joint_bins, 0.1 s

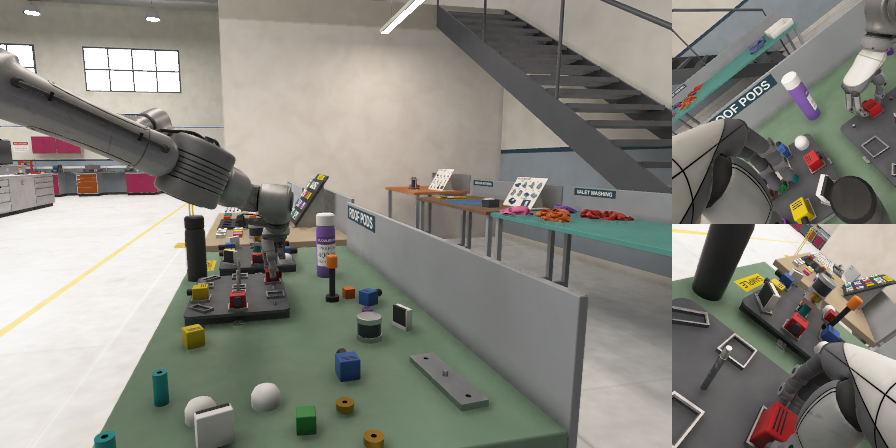R joints 65 15 -71 63 74 -42 -14, 708 105 54, 3 1 -100, 35 94 2, 28, tips 15 27 133, 25 71 134, 7 71 134, -11 47 60. L joints 47 90 -57 122 68 -44 35, 590 391 260, 0 0 -100, -94 34 0, 45, tips 14 -20 134, 25 -81 136, 7 -81 135, -11 -44 71. Torso joints 764. Base. Camera 260 -934 349, 53 84 -15, 85 -53 -1

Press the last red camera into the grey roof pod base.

129 130 128 133 126 126 132 33 128 128 128 128 128 128 128 128 128 128 128 128 128 128 128 129 128 128 129 110 128 128 128 128 128 128 128 128 128 128 128 128 128 128 128 128
